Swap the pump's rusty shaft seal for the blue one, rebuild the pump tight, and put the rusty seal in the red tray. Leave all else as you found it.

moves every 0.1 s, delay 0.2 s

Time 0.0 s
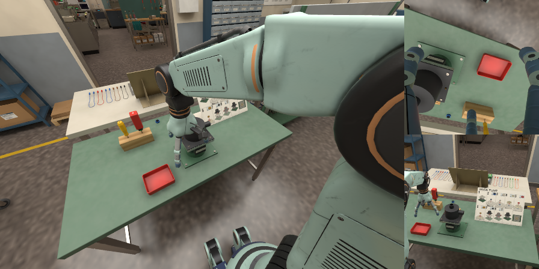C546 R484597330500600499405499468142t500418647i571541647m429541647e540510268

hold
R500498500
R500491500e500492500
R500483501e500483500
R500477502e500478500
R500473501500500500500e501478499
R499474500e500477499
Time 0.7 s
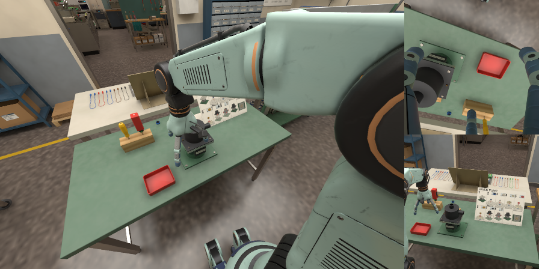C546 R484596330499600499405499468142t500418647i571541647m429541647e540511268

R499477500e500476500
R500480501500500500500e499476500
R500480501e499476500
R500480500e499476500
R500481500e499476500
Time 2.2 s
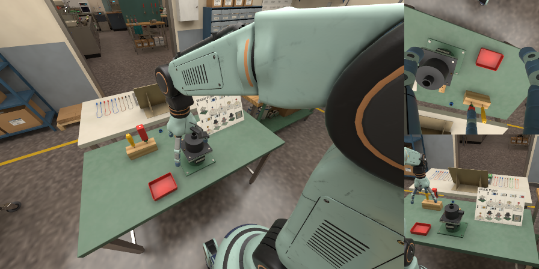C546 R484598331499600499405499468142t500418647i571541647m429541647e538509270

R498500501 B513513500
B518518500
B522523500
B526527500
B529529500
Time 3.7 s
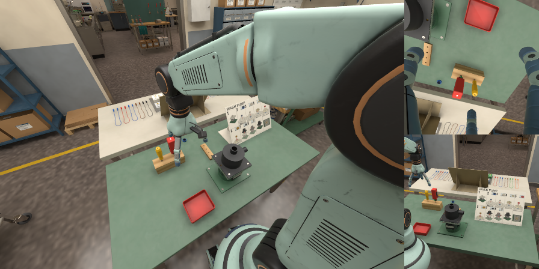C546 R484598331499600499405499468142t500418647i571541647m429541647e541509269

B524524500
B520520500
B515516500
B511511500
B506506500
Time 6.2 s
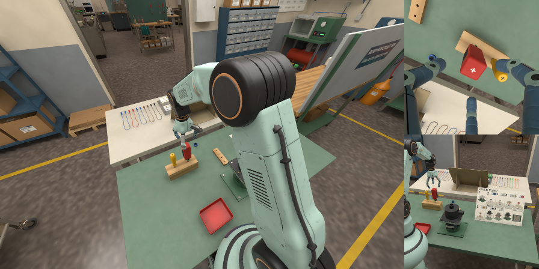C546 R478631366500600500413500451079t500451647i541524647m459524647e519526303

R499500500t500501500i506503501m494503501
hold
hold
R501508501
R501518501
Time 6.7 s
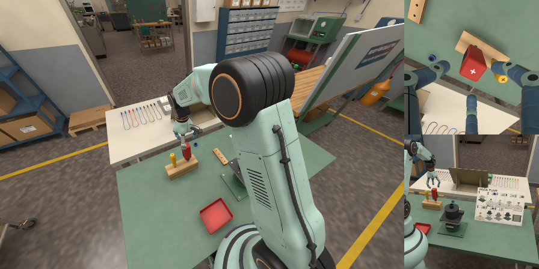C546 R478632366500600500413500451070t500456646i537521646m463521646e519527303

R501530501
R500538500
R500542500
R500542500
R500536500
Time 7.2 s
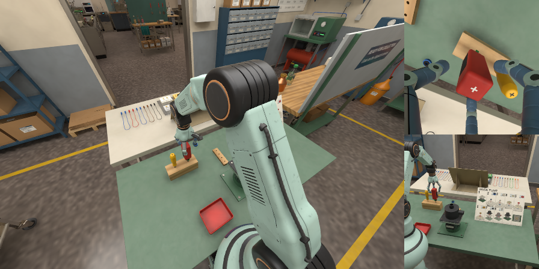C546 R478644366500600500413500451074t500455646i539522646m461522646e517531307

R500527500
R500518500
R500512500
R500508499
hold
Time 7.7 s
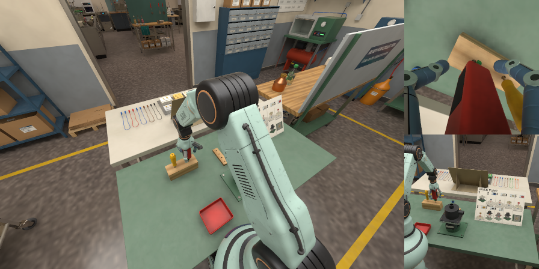C546 R478661366500600500413500451074t500455646i539522646m461522646e513539314

R500500500
hold
Rt500502500i498499500m502499500
Rt500512500i490494500m510494500
hold
Rt500512500i490494500m510494500
Rt500512500i490494500m510494500
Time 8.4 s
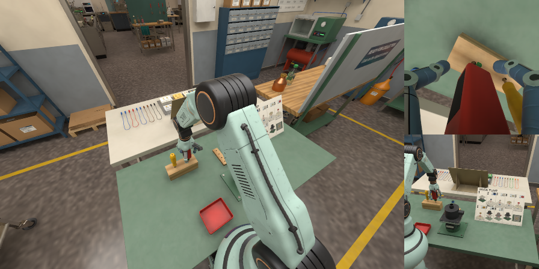C546 R478663366500600500413500451068t500458647i536521646m464521646e512539314

Rt500506500i494497500m506497500
Rt500512495i483491493m517491493
Rt500524487i465481478m535481478
Rt500536475i453474458m547474458
Rt500535475i452475456m548475456
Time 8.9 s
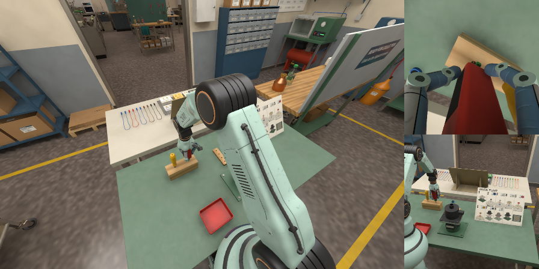C546 R478663366500600500413500451041t500475646i527514647m473514647e512539314

Ri453476457m547476457
Ri453476458m547476458
Rt500533477
R500491500
R500479500
R500467500
R501460500
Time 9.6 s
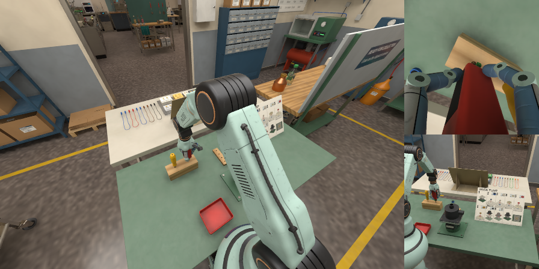C546 R478662366500600500413500451036t500478644i525512645m475512645e512539314

R504461501500508500500
R509468501500520500500
R522482502499532500500
R535496504499541501500
R543503505500546501500i453477457m548477457
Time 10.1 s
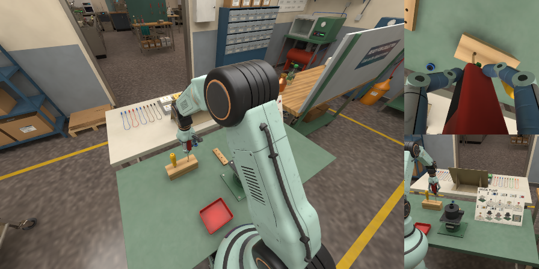C546 R480643367500600501407500464036t500478644i525512645m475512645e518530307

R544505505500547500500
R544505505500547499500
R544506505500547499500
R543505505500546500500
R543505505500546500500
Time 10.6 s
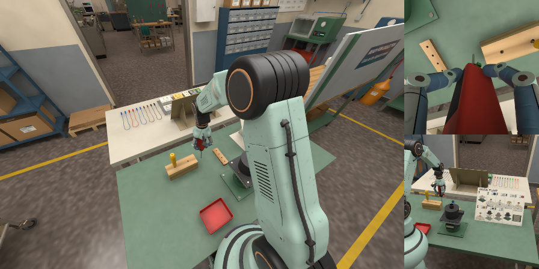C546 R502644369500600500411500545036t500478644i525512645m475512645e528527307

R543505505500547500500
R543505504500547499500
R544505505500547499500
R544505505501546500500
R543505505501546500500i452478457m548477457
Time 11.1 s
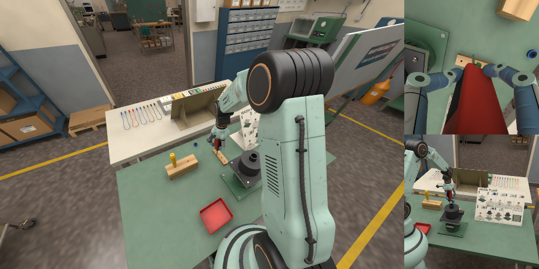C546 R525648372500600500478500598036t500478644i525512645m475512645e537527310

R542505504500546499500
R539504504500546499500
R534503504500545499500
R525507503500536500500
R516511502501523500500
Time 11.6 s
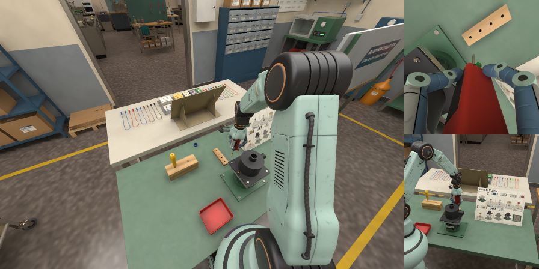C546 R548651375500600500562500579036t500478644i525512645m475512645e547528313

R508509501501511499500
R503503500500504499500t500532479m548478457
hold
hold
R502499495
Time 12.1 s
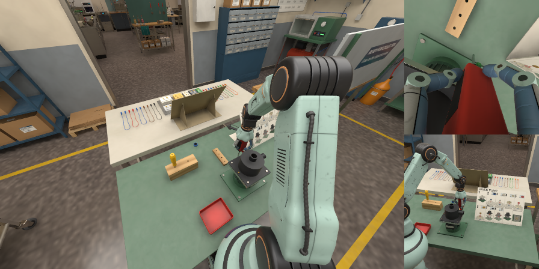C546 R556655376500600500587500549036t500478644i525512645m475512645e551531316

R505499490
R506499490
R505499492
R504499493
R503499494i452478456m549478456
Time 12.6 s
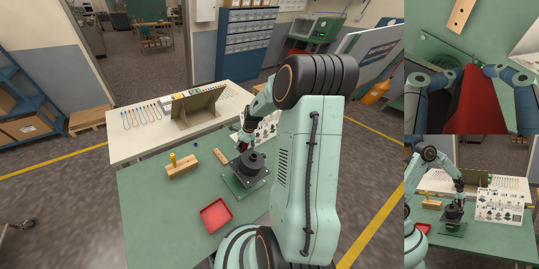C546 R558655374500600500587500549036t500478644i525512645m475512645e552529314

R502499495
R501498497
R498495503499498500500
R495487508499493500500
R495468508500479499500
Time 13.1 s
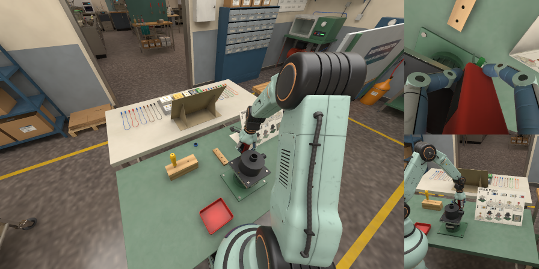C546 R559655372500600501587500549036t500478644i526512645m475513645e552528313

R499451503500466499500
R505443497499458500500
R511447491499455500500
R522455483499456500500
R530466476499460500500
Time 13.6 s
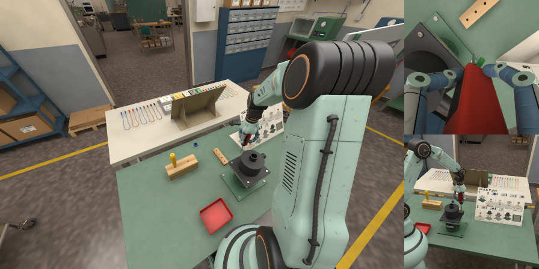C546 R558636374500600500556500583036t500478644i525512645m475513645e551522305

R525483480499469500500t500531480i451479455m549477455
R514499489499479500500
R505504497499489499500
hold
hold
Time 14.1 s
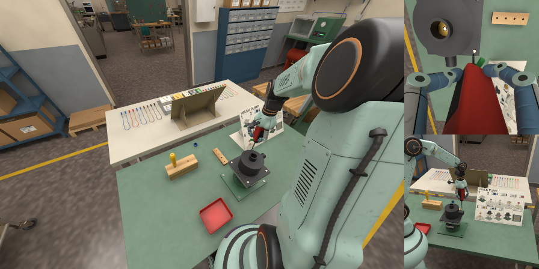C546 R569623365499600500495500600036t500478644i525512645m475512645e553515293

hold
hold
R500501500
R497508501
R494515502
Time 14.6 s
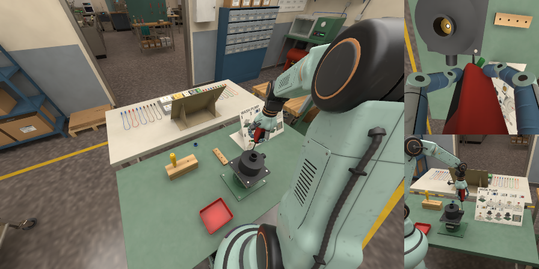C546 R570623365500600500491500600036t500478644i525512645m475512645e554516293

R495517502
R498516501
R500514499t500534476i454476458m546476458
R500512499
R500510500
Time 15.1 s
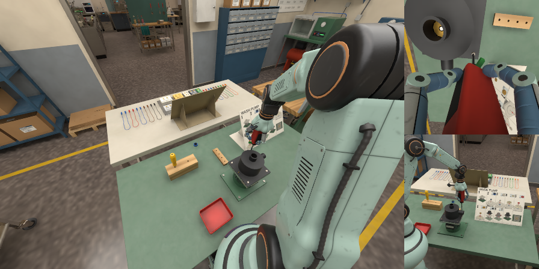C546 R568628367501600500491500600036t500478644i525512645m475512645e554517296

hold
R500509500
hold
R500509500
hold
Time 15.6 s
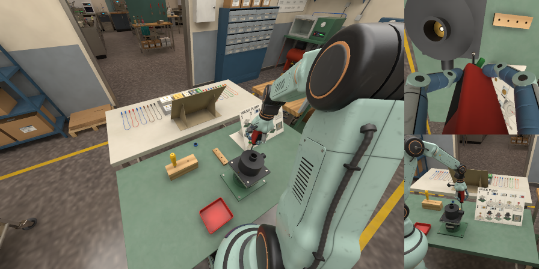C546 R568628366500600501491499600036t500478644i525512645m475512645e554517296

R500509500
R500509500
hold
R500508500
hold
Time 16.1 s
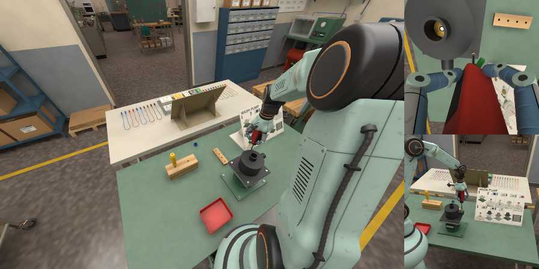C546 R568628366500600501491499600036t500478644i525512645m475512645e554517296

hold
hold
hold
hold
hold
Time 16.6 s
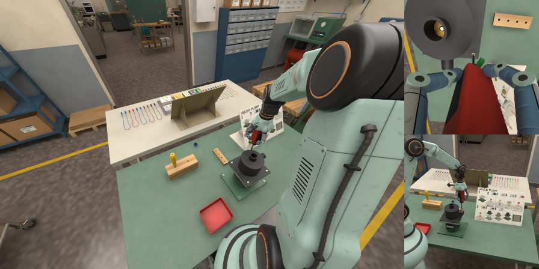C546 R568627366500600501491499600036t500478644i525512645m475512645e554517296

R500509500
hold
R500509500
hold
R500509500
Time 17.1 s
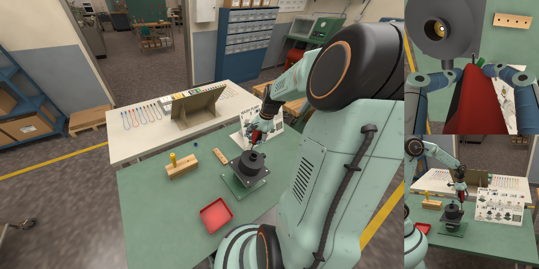C546 R568627366500600501491499600036t500478644i525512645m475512645e554517296

hold
R500509500
hold
hold
R500507499
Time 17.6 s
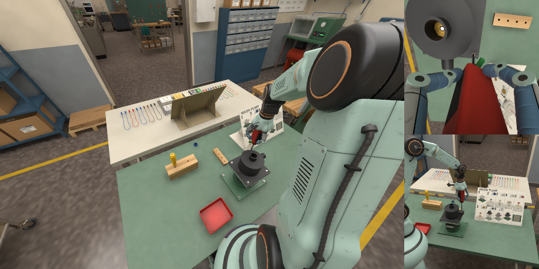C546 R568627366500600501491499600036t500478644i525512645m475512645e554517296

R500503499
R500498500
R501492500
R503484499
R508480498
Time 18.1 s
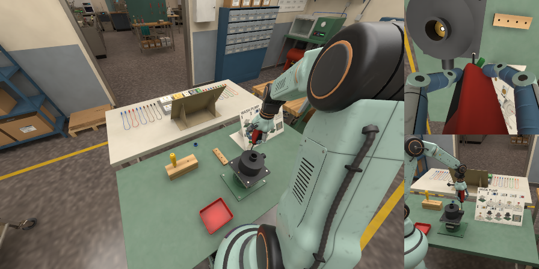C546 R568626366500600500491500600036t500478644i525512645m475512645e553516295

R524486497
R539494494
R542498485
R538498475
R523499464
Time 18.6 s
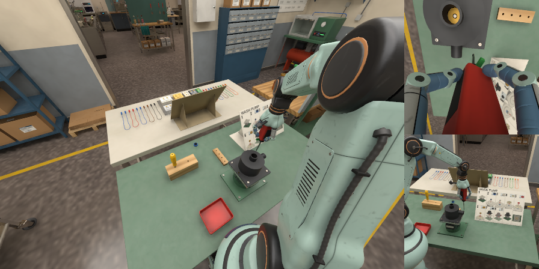C546 R578620365500600500491500600036t500478644i525512645m475512645e556515292

R508501458
R494502457
R486503461
R487505472499500500500
R492507485
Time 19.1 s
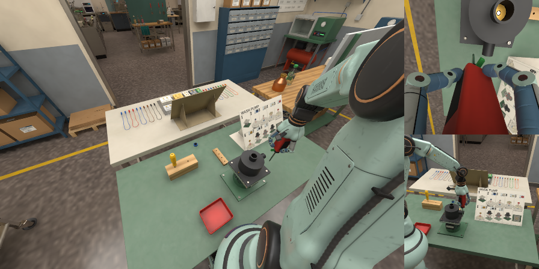C546 R588621346500600501491499600036t500478644i525512645m475512645e556511280

R497505494
hold
hold
hold
R500504501
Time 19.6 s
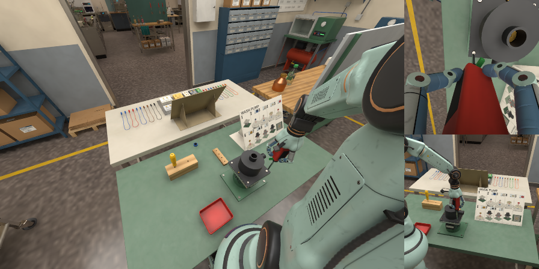C546 R584623338500600500491500600036t500478644i525512645m475512645e553509275

R500512502
R500517502
R500517501
R499514500
R499513499
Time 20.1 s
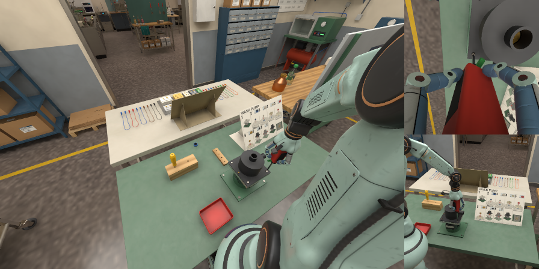C546 R584628339500600500491500600036t500477644i525511645m475512645e555510278

R500511500
R500509500
hold
R499508500
hold
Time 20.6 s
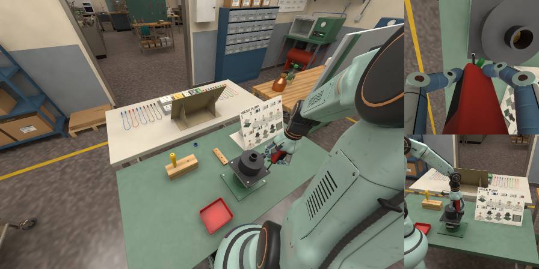C546 R584628339500600500491500600036t500478643i525512645m475512645e555510279

hold
R500508500
hold
hold
hold
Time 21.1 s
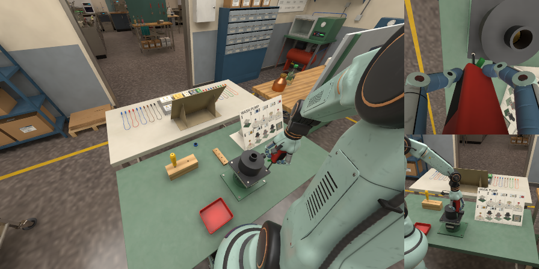C546 R584628339501600500492500600036t500478643i525512645m475512645e555510279

R499508500
hold
hold
R500508500
hold
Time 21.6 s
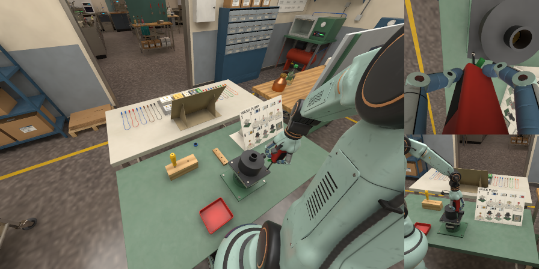C546 R584627339501600500492500600036t500478643i525512645m475512645e555510278

hold
hold
R500508500
hold
hold
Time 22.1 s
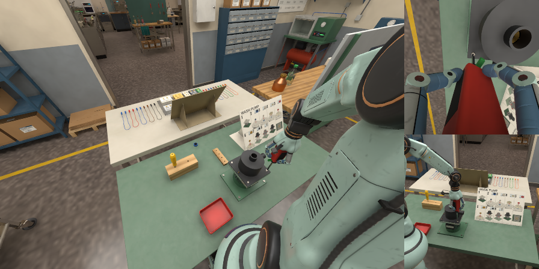C546 R584627339500600500491500600036t500478643i525512645m475512645e555510278

hold
R499508500
hold
hold
hold
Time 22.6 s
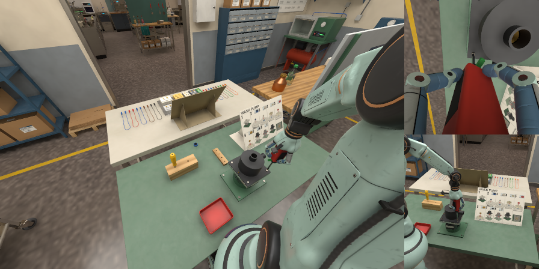C546 R584627339500600500492500600036t500478643i525512645m475512645e555510278

hold
R500506499
R500503499
R500498500
R499492499
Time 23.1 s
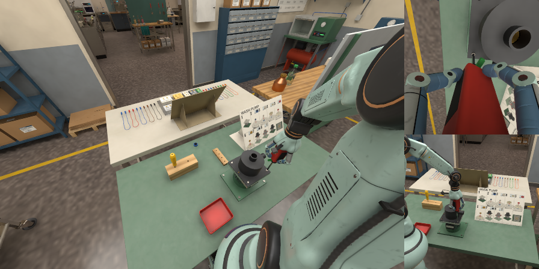C546 R584627339500600500491500600036t500478643i525512645m475512645e555510278

R498484497
R494481493
R484486483
R474493474
R466498472
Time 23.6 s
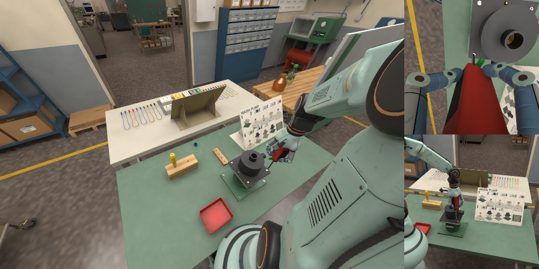C546 R582621336500600500491500600036t500478644i525512645m475512645e552509273

R461500476
R459501483
R460503490
R470506495
R483508497
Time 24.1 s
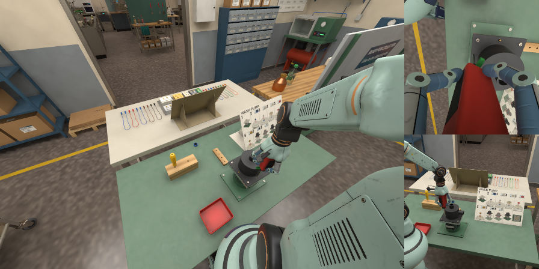C546 R562621324501600500491500600036t500478644i525512645m475512645e546507257

R493505499
hold
hold
hold
R501504500
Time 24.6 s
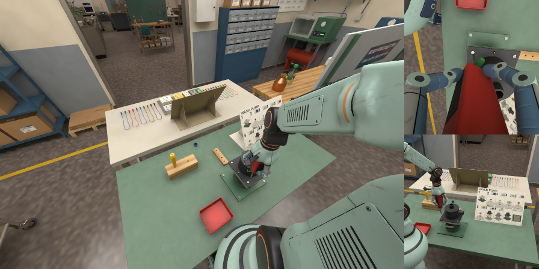C546 R556623323500600499491501600036t500478644i525512645m475512645e546507256

R501512499
R501517499
R500517500
R500514500
R499513499
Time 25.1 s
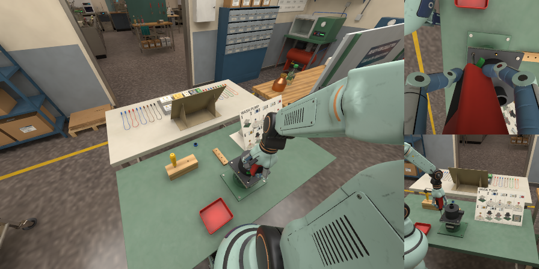C546 R556628323500600499491501600036t500477643i525511645m475511645e547507259

R499510499500500501500
R500508500
R500508500
R499508500
R499507500
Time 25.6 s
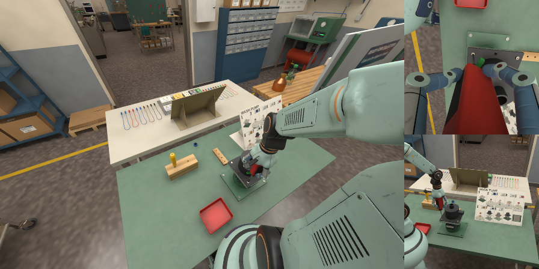C546 R556628323500600500492500600036t500477643i525511645m475511645e547507259

hold
hold
hold
hold
hold
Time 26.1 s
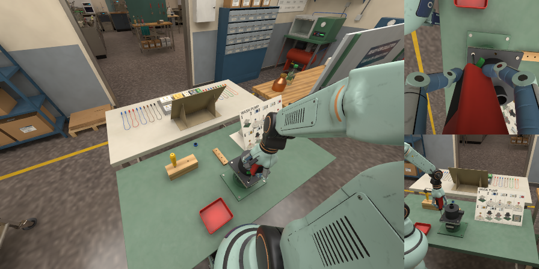C546 R556627323500600500492500600036t500477643i525511645m474511645e547507259

R499508500
R499507500
hold
hold
hold
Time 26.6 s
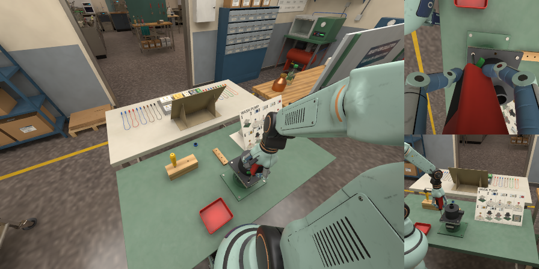C546 R556627323500600500492500600036t500477643i525511645m474511645e547507259

hold
hold
R499508500
R499507500
hold
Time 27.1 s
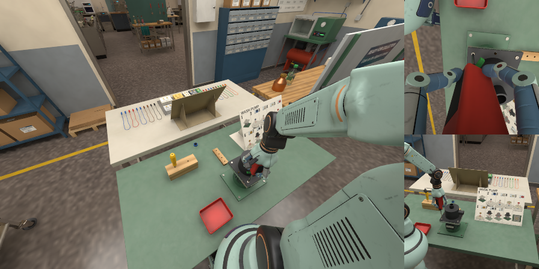C546 R556627323500600500492500600036t500477643i525511645m474511645e547507259

hold
hold
hold
hold
R500507500
